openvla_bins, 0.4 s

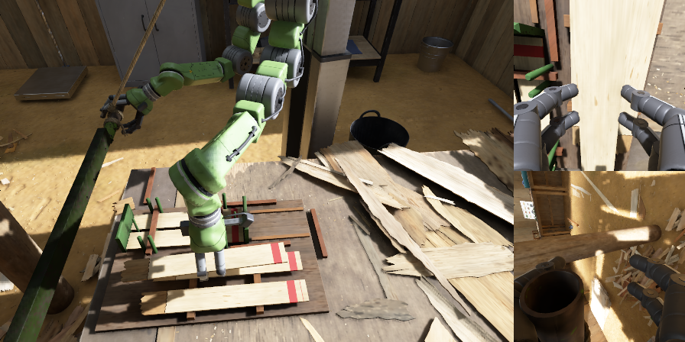R -490 -174 1082, -81 57 13, 47 51 72, 72, tips 18 -46 146, 18 42 146, -18 42 146, -18 -45 146. L -96 194 685, 0 73 68, 13 68 -73, 46, tips 18 31 146, 18 -31 146, -18 -31 146, -18 31 146. Base. Camera 1438, 0 -72 -69

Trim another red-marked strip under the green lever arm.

128 128 128 128 128 128 144 128 128 128 128 128 128 128 128 128 128 128 128 100 73 173 128 116 117 63 128 128 128 128 128 128 128 128 128 128 128 128 128 128 128
